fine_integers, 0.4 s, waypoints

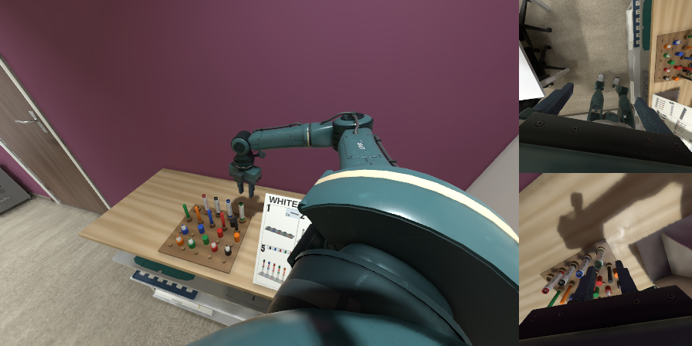R 427 -427 174, 0 -1 -100, -99 -12 0, 36. L 393 140 443, 0 0 -100, 0 -100 0, 110. Base. Head -52 36. Camera 83 -69 624, 50 -64 -59, -79 -62 0
42729,-42651,17402,23444,-20821,12,3599,39300,13985,44280,-31415,-29,-25,11000,0,0,0,-9073,6290

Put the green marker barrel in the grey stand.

44571,-41135,13706,23508,-20884,-18,3599,39278,13978,44288,-31421,-29,-16,11000,-1,8,1,-9068,6290
